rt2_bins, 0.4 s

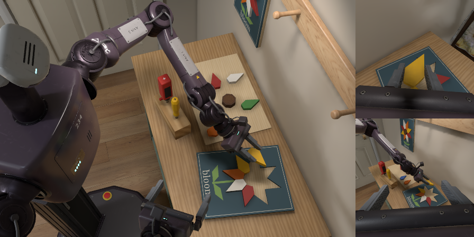R 424 -53 487, 14 91 -39, 99 -10 14, 110. L 589 259 160, 79 -19 -59, -24 -97 -1, 41. Base. Camera 525 -348 1340, -17 49 -86, 96 26 -4

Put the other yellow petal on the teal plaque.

0 128 128 128 128 128 128 0 159 78 86 127 127 97 183 128 128 128
